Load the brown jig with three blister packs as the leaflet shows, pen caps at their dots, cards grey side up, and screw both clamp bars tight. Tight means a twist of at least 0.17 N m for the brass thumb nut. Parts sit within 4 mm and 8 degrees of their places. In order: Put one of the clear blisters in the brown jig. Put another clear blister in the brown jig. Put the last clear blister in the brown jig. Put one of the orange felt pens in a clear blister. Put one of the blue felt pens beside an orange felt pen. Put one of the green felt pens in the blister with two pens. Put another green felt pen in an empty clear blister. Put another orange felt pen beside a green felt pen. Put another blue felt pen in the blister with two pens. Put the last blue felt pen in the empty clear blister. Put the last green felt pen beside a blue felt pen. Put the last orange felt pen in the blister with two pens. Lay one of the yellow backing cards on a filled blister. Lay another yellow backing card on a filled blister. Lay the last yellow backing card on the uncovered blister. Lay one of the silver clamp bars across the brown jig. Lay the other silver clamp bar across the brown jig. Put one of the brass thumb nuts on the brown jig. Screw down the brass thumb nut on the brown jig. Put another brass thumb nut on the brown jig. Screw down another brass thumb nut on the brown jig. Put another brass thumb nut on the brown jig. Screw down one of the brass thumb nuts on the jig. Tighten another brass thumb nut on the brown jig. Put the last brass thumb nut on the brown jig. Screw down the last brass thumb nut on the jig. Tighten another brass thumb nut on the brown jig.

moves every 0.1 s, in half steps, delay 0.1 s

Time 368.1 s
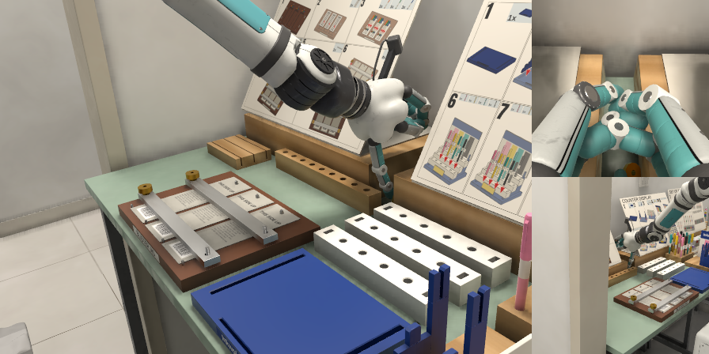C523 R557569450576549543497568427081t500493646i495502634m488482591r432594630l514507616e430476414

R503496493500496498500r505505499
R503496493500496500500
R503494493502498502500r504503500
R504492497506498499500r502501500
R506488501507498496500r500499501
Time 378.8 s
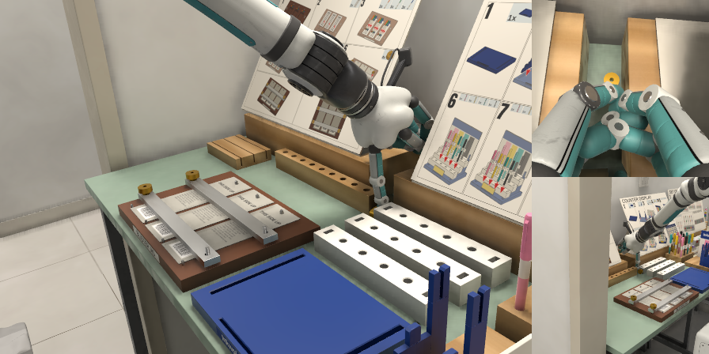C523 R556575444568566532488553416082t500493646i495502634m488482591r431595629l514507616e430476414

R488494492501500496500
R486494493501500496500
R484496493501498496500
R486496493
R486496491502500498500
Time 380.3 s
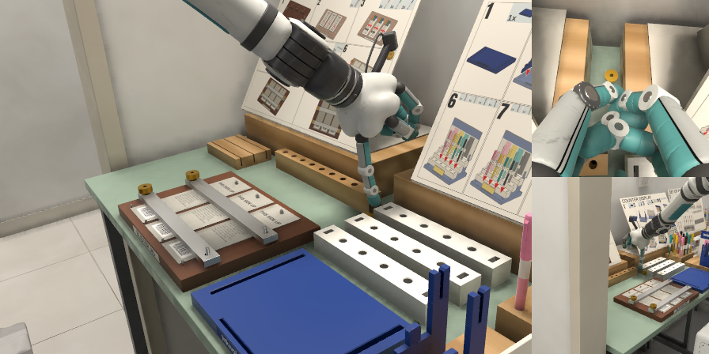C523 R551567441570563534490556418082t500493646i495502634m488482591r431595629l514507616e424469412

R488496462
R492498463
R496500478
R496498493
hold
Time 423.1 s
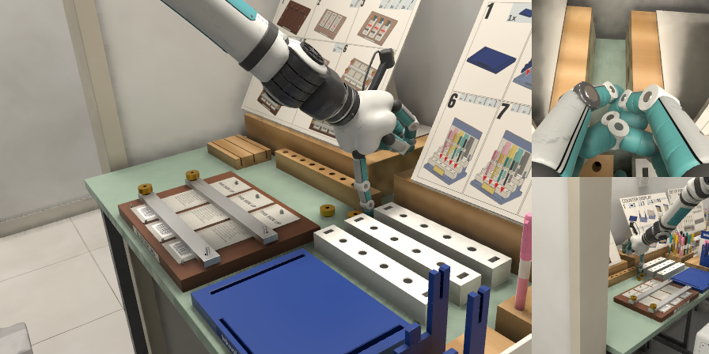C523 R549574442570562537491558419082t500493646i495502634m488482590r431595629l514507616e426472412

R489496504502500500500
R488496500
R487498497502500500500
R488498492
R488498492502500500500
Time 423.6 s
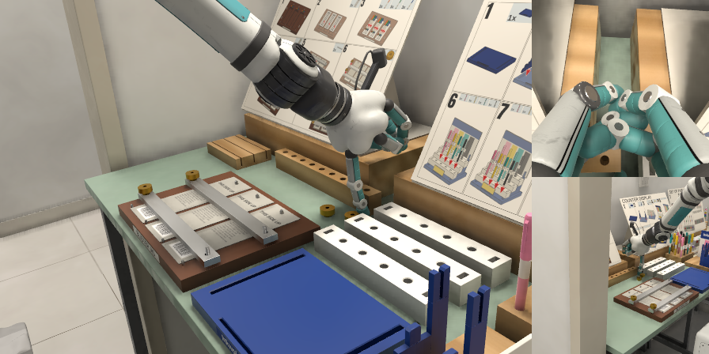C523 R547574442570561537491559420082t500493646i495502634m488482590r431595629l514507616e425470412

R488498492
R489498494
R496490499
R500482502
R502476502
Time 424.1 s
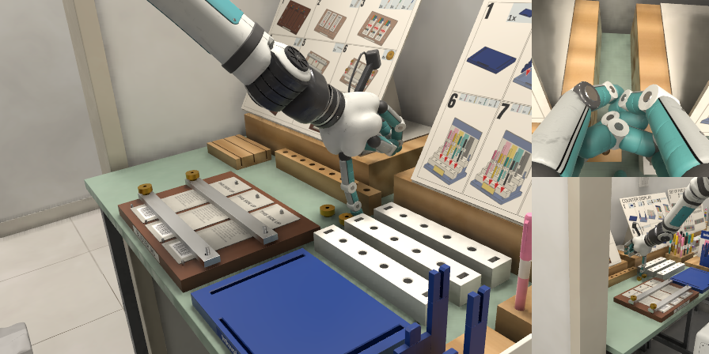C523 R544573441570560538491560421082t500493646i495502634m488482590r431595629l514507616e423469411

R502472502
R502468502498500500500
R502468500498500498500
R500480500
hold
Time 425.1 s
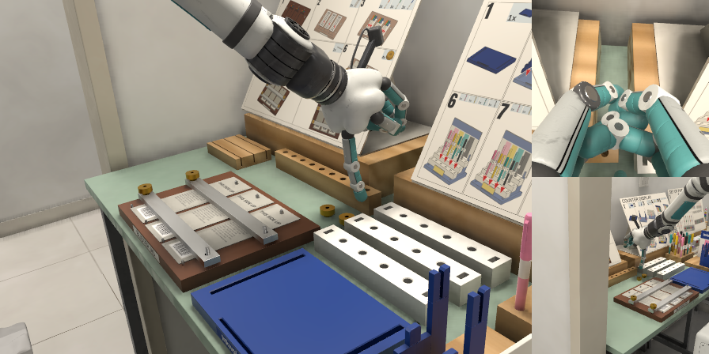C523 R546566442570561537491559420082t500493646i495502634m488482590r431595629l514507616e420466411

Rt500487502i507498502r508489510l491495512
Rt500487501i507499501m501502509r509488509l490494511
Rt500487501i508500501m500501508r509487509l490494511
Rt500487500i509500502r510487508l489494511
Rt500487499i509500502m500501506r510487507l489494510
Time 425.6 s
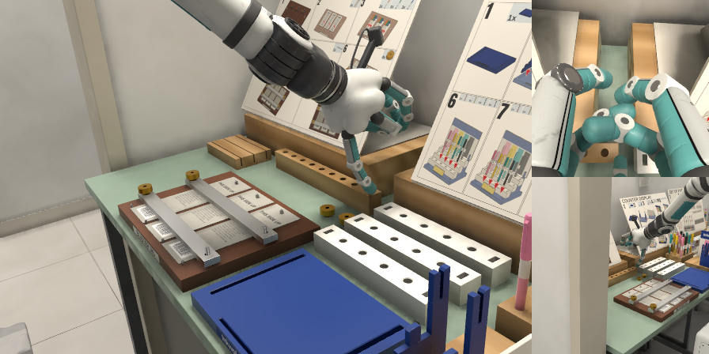C523 R546566442570561537491559420081t500472648i509495641m489484604r442579642l503503630e420466411

Rt500487498i510499502m501501506r510486506l488494509
Rt500486499i510497503m501501506r510486505l487495508
Rt500489500i510497503m501500506r510486504l488496507
Rt500494500i511497503m500500503r510486503l488496505
Ri511497502r510486502l489496504
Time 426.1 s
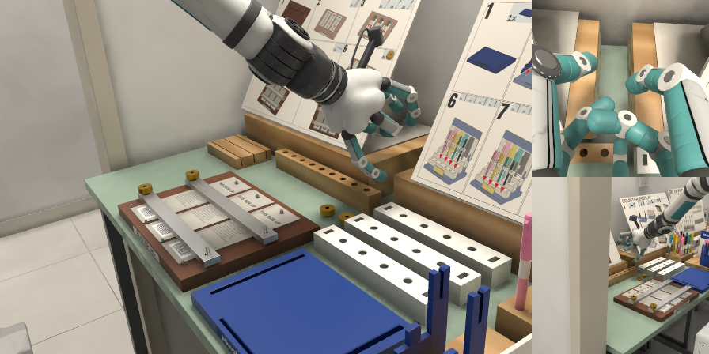C523 R546566442570561537491559420076t500452647i523493644m490485612r457559650l485495643e420466411

Ri510497502r510486501l489496503
R495496497500498502500i510496501r510486500
R483494489502492508500i510496501r510486499
R469490480505484513500i510496500r510486498
R462490473506478517500i510497500r510487497
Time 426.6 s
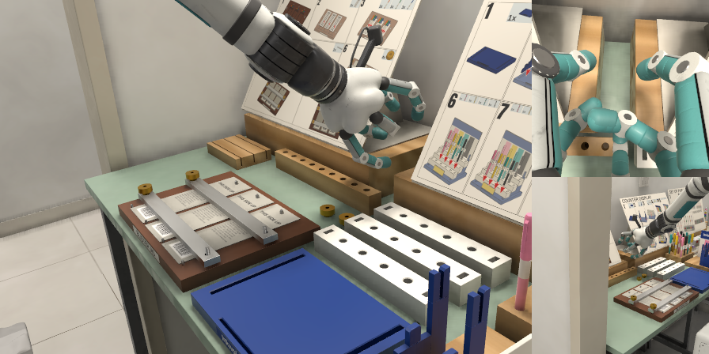C523 R543565440567563540492560420060t500451647i538488647m489485613r472538651l473491647e420466410

R459496472501478524500r509488497
R460502474494478530500r508489497
R460506474486480533500r507490498
R462514475481482537500
R467520478475486538500r503496499
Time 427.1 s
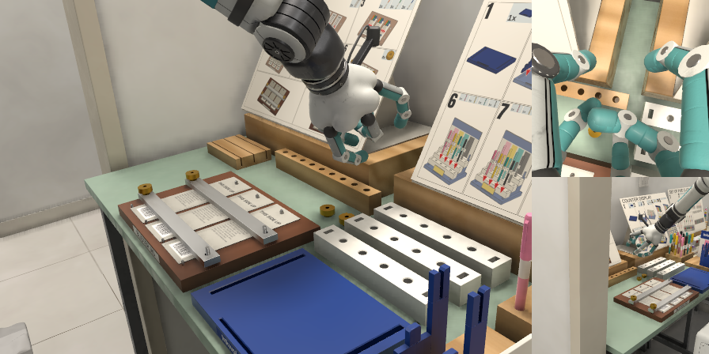C523 R532566434541578548494554416046t500451647i546485646m489485613r485521647l473491647e419465405

R474526481468488535500
R476526484466492532500
R479526488463494528500
R482524491458496525500
R485526495457498521500
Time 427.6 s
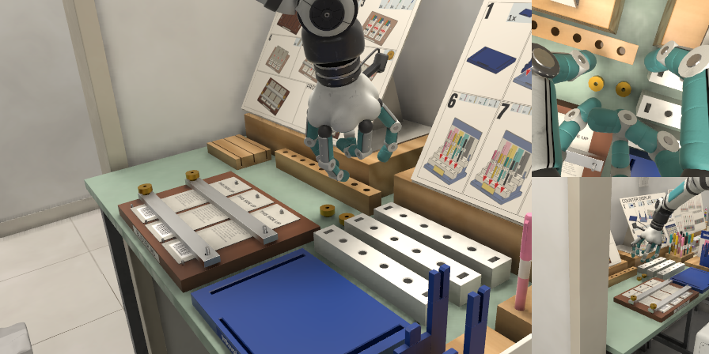C523 R525573428511597523489525404044t500451647i546485646m489485613r487518647l473491647e425470408

R489528498462500516500
R494532499475500509500
R496528499489500504500
R498514498
hold
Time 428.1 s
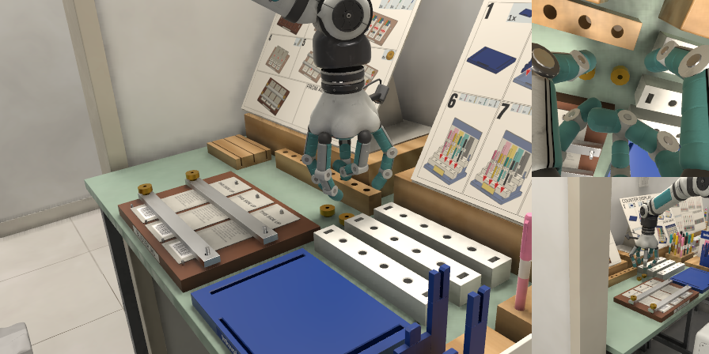C523 R523581427500600501487501401044t500451647i546485646m489485613r487518647l473491647e430476414

hold
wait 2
Rt500516501i493502502m502503508l506502500
Rt500513502i494502502
Rt500514501i494502502m502503507
Rt500515499i492503501m501502504
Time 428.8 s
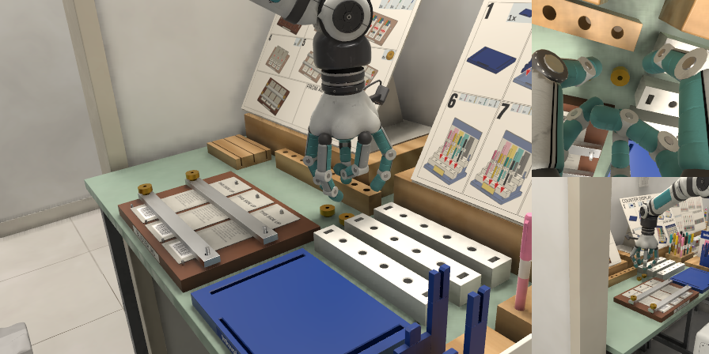C523 R523581427501600501487501401035t500462648i542486648m490487618r487518647l476492647e430477415

Ri491503501
Ri490503500
Rt500503499i489503498
Ri488504498
Ri491503498
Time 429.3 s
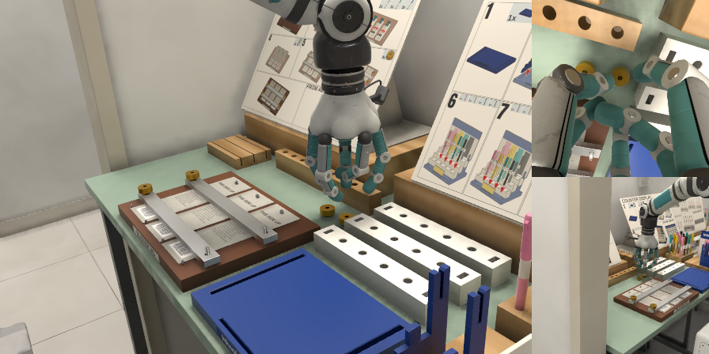C523 R523581427501600501487501401024t500477647i530490649m491489622r487518647l479493647e430477415

hold
hold
R498524500
R496546501
R496550501
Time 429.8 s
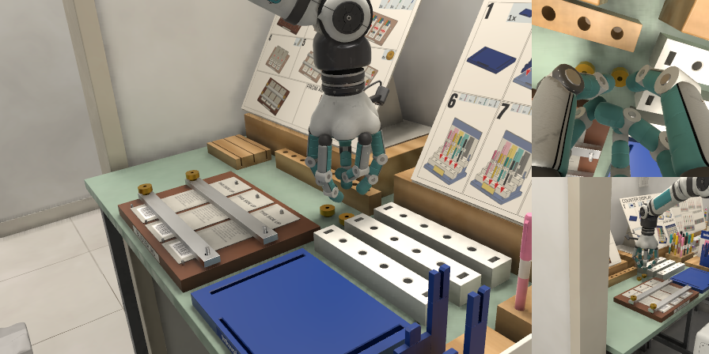C523 R523583427501600501487501401024t500478646i522493647m491489622r487518647l479493647e431477415

R498538498
R498526498
R500516498
R498508500
R498504500
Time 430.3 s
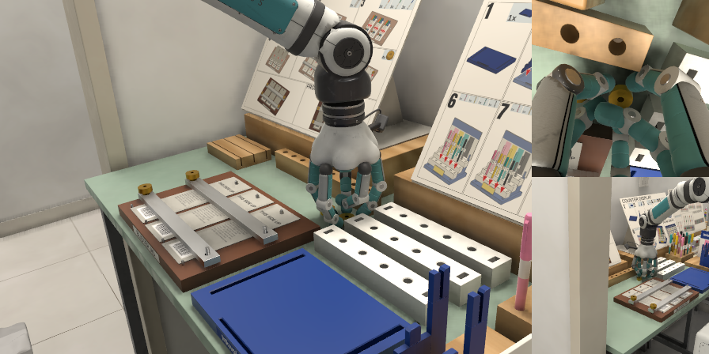C523 R523593427500600501487501401024t500478646i522493647m491489622r487518647l479493647e434481415

hold
hold
hold
Rt500504500i494502500r504495500l504501500
hold
hold
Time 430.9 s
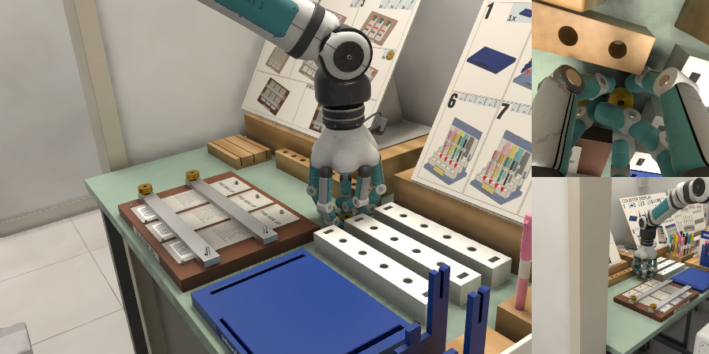C523 R523594427501600501487501401021t500479646i519494647m491489622r488517647l480493647e434482415

Ri496501499r503495499
Ri494502498r504493498
Ri491503497r506491497l502501499
Ri489505495r506491495l503502498
Rt500502500i488506494r507490494l504503498
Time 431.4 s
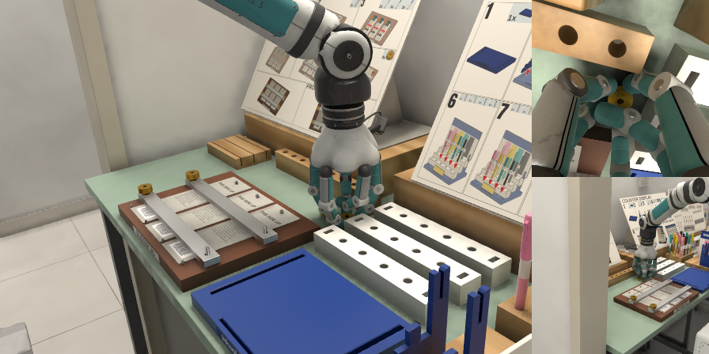C523 R523594427501600501487501401018t500481647i517494648m491489622r489514648l482494647e434482415

Rt500503499i488506493r507492494l505503497
hold
R498500498
hold
R498498498
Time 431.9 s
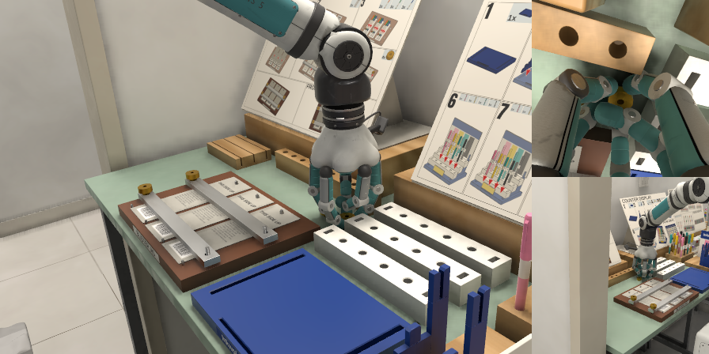C523 R523594427501600501487501401017t500482647i517494648m491489622r489514648l482495646e434482415

R498490498
R498480498
R500464500500498500500
R500454500500490500500
R498454498500454500500
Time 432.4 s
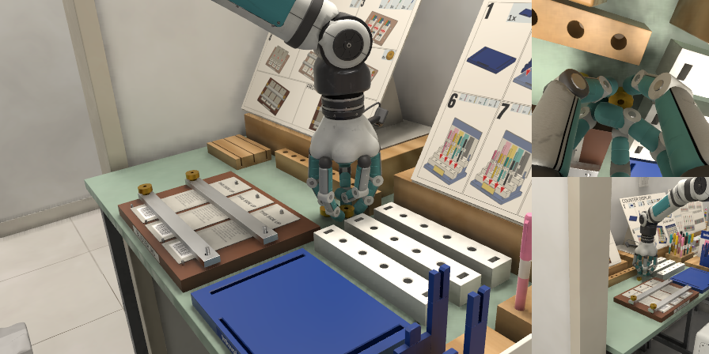C523 R523589427500600501489501401017t500482646i517495648m491489622r489514648l482495646e433480415

R495464497500418500500
R491470496500400500500
R486472493500396500500
R479480488500396500500
R475488487500396500500
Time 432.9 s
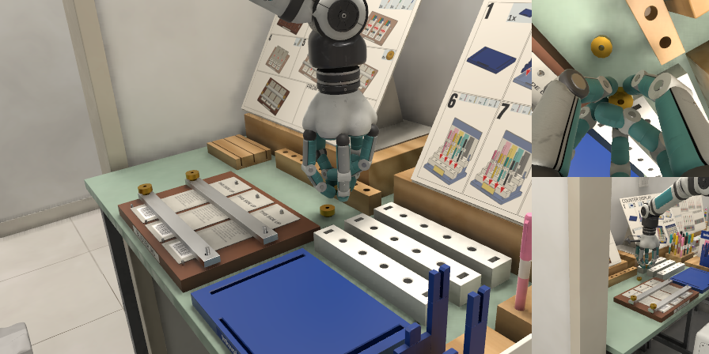C523 R521580426500600501563500422017t500482646i517495648m491489622r489514648l482495646e429475414

R472494485500396502500
R472494485500394502500
R470496484500394500500
R470498484500396500500
R470498486500396500500
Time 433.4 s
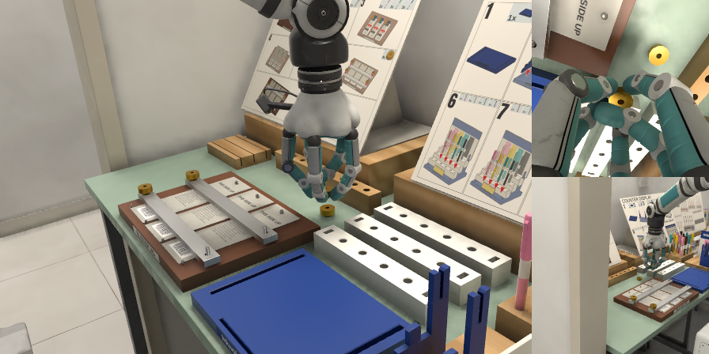C523 R514579422500600500600500509017t500482646i517495648m491489622r489514648l482495646e424470413

R470498486500396500500
R470498486500396502500
R472496485500396502500
R472498485500396500500
R470498484500394500500
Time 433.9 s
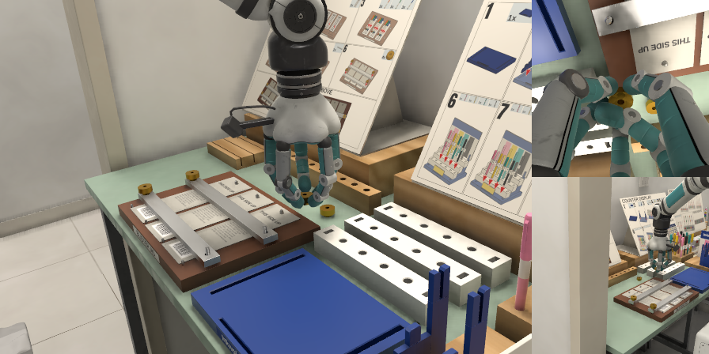C523 R506579419499600500549501587017t500482646i517495648m491489622r489514648l482495646e420466411

R470498484500394500500
R470496484500396500500
R470498486500396500500
R470498486500396500500
R470498486500396500500
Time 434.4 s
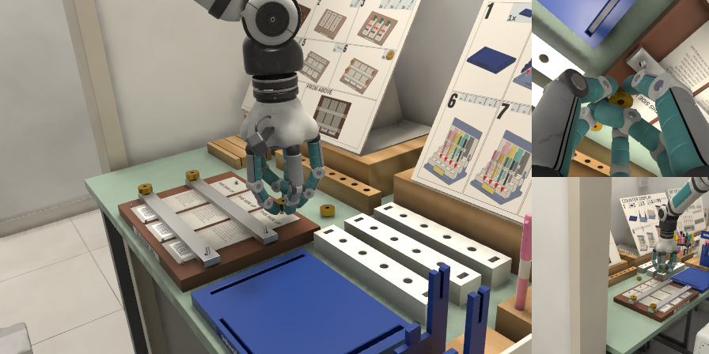C523 R499579415500600499456501590017t500482646i517495648m491489622r489514648l482495646e414461409

R472498485500396500500
R472508485500398500500
R474518485500408500500
R484514491500444500500
R493504497500480500500
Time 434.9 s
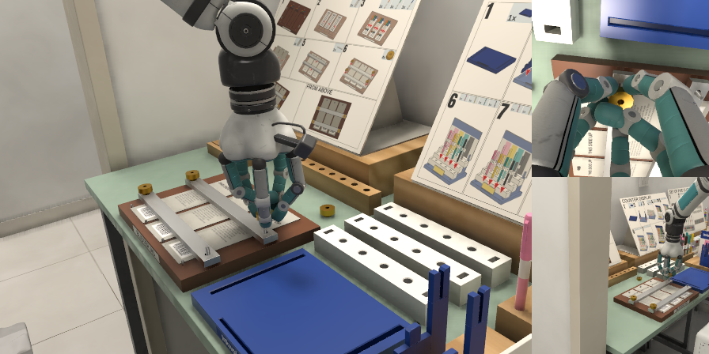C523 R492582411501600499403501522017t500482646i517495648m491489622r489514648l482495646e410458408

hold
hold
R500500498
R500504498
R500508500
R498508500
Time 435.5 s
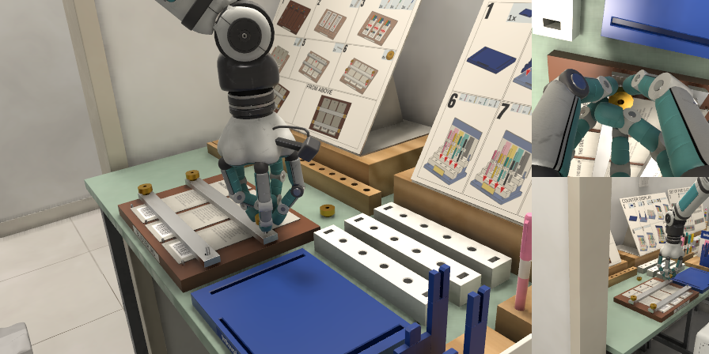C523 R492583411501600499402501519017t500482646i517495648m491489622r489514648l482495646e410458408

hold
R498500498
hold
hold
R500504500
R500508500
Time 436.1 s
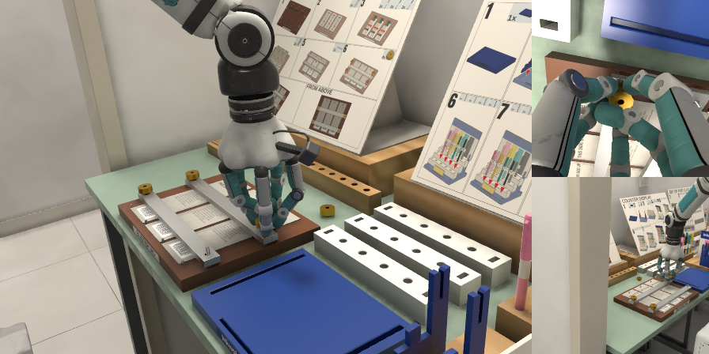C523 R492584411501600499402501519017t500482646i517495648m491489622r490514648l482495646e411459408

hold
hold
R498500498500510500500
R498500498500526500500
R498500500500560500500
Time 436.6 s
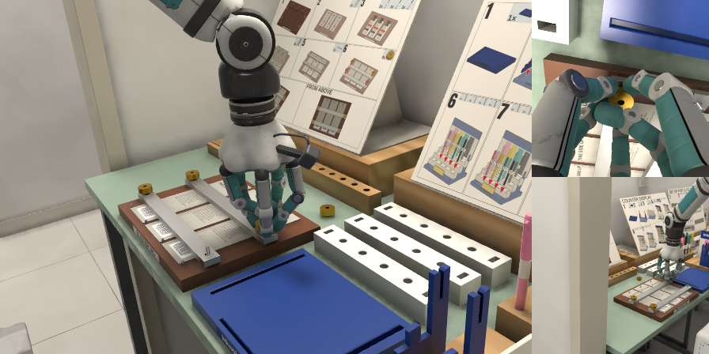C523 R492585411500600499402501522017t500482646i517495648m491489622r490515648l482496646e411459408

R498500500500590500500
R498500498500604500500
R498500498500608500500
R498500498500608500500
R498500500500608500500
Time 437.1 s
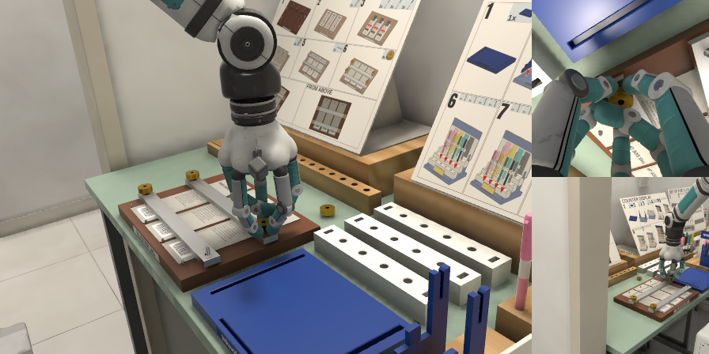C523 R492585411500600499446501584017t500482646i517494648m491489622r491515647l482496646e412459408

R498500500500608500500
R498500500500608500500t500499500i497502498r500497499l501497501
R500500500500608500500i496503497r499496498l501496501
R500500498500608500500t500500499i495504496r500494497l502495501
R500500498500608498500t500502499i493505495r501493496l503496500
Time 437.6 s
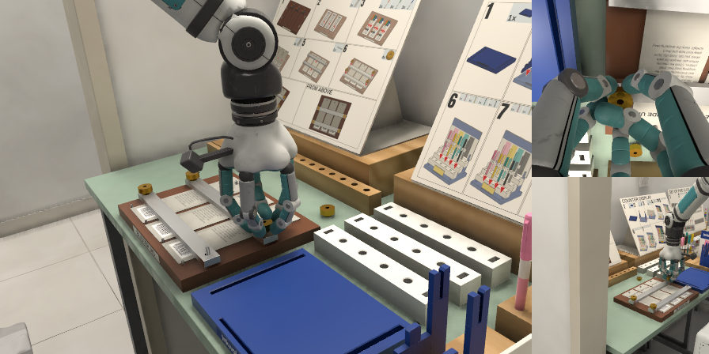C523 R492585411499600500542501591018t500481647i517493648m491489622r490515647l482494647e412460408

R500498498500608498500t500504498i491506494r502493496l504499499
R500498498500608500500t500505499i490507495r503492497l503503498
R500498498500608500500
R500498498500608500500
R500498500500606500500t500499500i497500500r503499499l499505498
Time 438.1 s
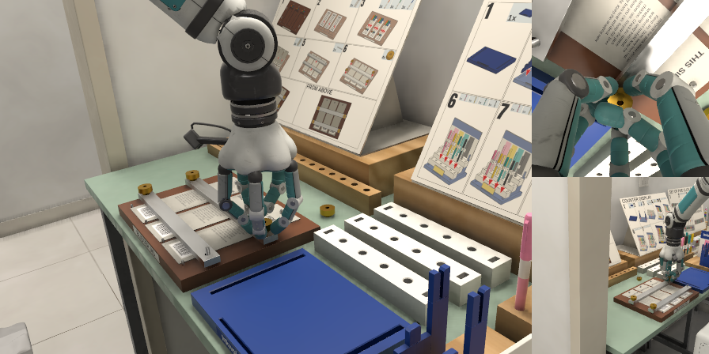C523 R492585411499600500599501513017t500483646i517495647m491489622r489514647l483491647e412460408

R500498498500606500500i496499500r505498499l499508498
R500498498500608500500t500498499i495499499r507497497l500510497
R498500498500608500500t500500498i494501497r506494496l502508497
R498500498500608498500t500503498i494504496r503491496l504503498
R498498498500606498500i495507495r499488495l507496499
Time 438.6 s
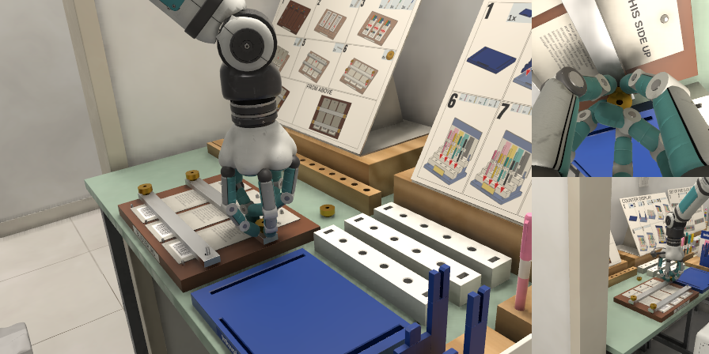C523 R492585411500600501565501424018t500480646i515491648m491489622r494517647l480500646e412459408

R498498498500604500500
R498498500500602500500t500501501i501505499r495496500l502493501
R498498500500602500500t500503502i500506500r494495500l503491501
R498498500500604500500t500504501i499508500r493493499l504490500
R498498500500604500500t500506500r495490498l505494499
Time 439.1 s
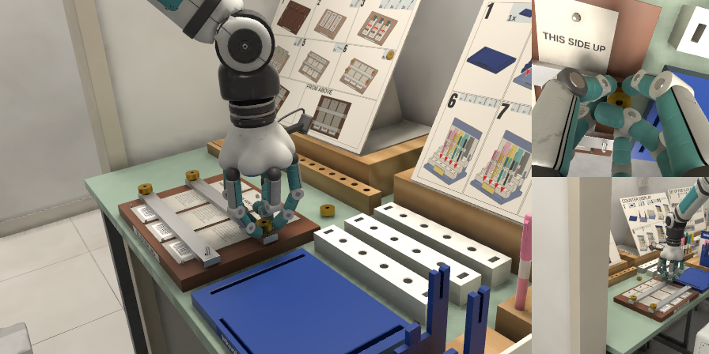C523 R492585411501600500475501403019t500481647i517495647m491489622r490516648l482493647e411459408

R498500500500602500500t500506497i496504498r498490496l504500498
R496500501500602500500t500505495i494500498r504490495l501506499
R496498501500596500500
R498498500500560500500
R498498500500522500500t500499500i497492498r509502498l496509499
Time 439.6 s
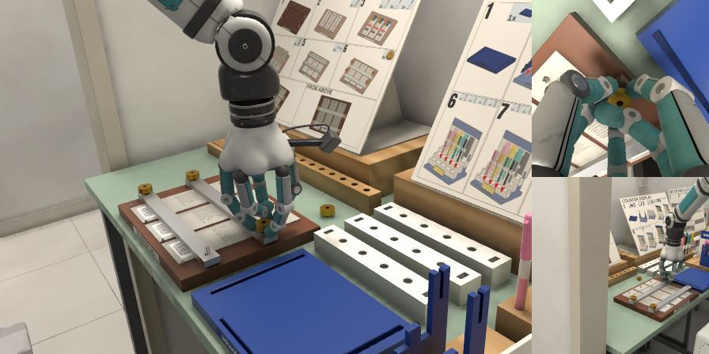C523 R492585411501600500407500463018t500482646i517499647m491489622r485512647l484490647e411459408

Ri498489498r512502498l496511499
Ri498489498r513501496l496511498
Ri498497498r506497497l499503499
Ri500503500r499498499l501497500
R500498498500498498500i500504501r496499501l501493501
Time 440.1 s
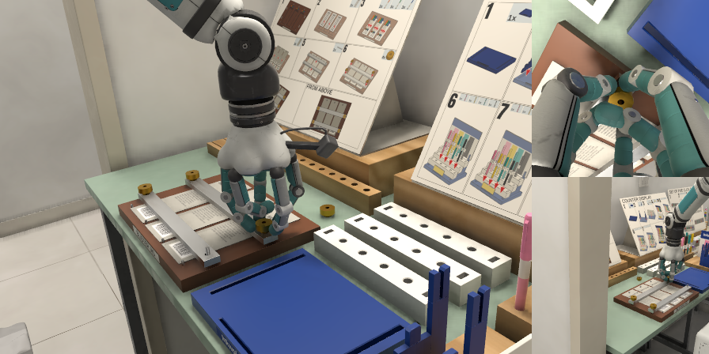C523 R491585411500600500404500473018t500481647i517489646m491489622r494516647l480502645e411459408

R500494498500494498500t500499500i500503501m501501500r496500501
R500492500500484500500i501504501r496499501l500496501
R500486500500450500500t500498500i502503500m501502501r496499500l499498501
R498482498500416500500t500497499i504501499m505507506r496502499l497499500
R498482498500400500500t500498500r497502499l498499500
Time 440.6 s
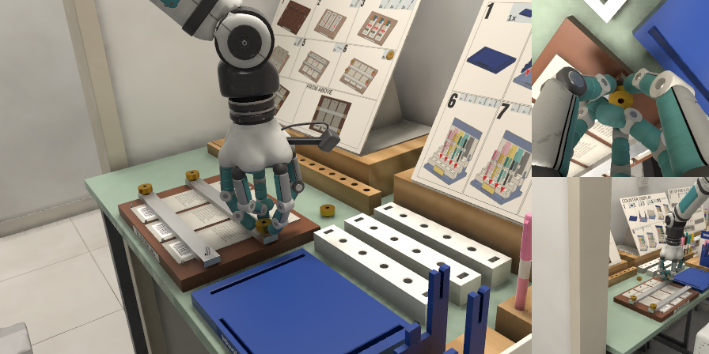C523 R492584411501600500410501456020t500480647i519494648m492490622r488516648l480494647e411459408

R498488498500398500500m508510511
R498490498500396500500m511515515r500501500
R498494498500396500500i500499500m512517515
R500498500500396500500m511515512r501500500
R500500500500396500500m508510507
